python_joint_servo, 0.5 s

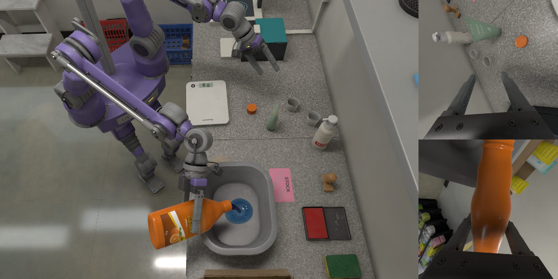R joints -11 25 102 -58 66 136, 639 -233 174, 48 -69 -55, 75 -1 67, 60. L joints 22 -11 100 4 45 88, 444 354 183, 58 21 -79, -74 -27 -62, 60. Torso joints 291. Camera 852 -329 1047, -36 33 -87, 71 70 -3
right.servo_j([-0.193, 0.441, 1.783, -1.021, 1.152, 2.366])
right.gripper.move(0.060)
left.servo_j([0.378, -0.197, 1.746, 0.078, 0.783, 1.529])
left.gripper.move(0.060)
torso.move(0.291)

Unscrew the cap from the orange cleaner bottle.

right.servo_j([-0.248, 0.499, 1.751, -1.170, 1.276, 2.296])
right.gripper.move(0.054)
left.servo_j([0.378, -0.197, 1.747, 0.078, 0.784, 1.530])
